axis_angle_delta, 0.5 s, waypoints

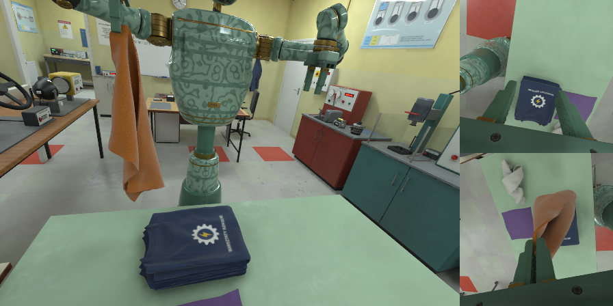R 436 -318 1493, 26 1 -97, -97 0 -26, 3. L 407 290 1400, 0 0 -100, 100 1 0, 55. Base. Camera 1060 -195 1459, -87 28 -41, 25 96 13

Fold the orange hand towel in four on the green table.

right position: 0.0 0.0 0.0; rotation: 0.13 -0.10 -0.99 0.2; gripper: 0.0
left position: 0.0 0.0 0.0; rotation: 0.28 0.37 -0.89 0.2
base: -1.8 9.9 0.1
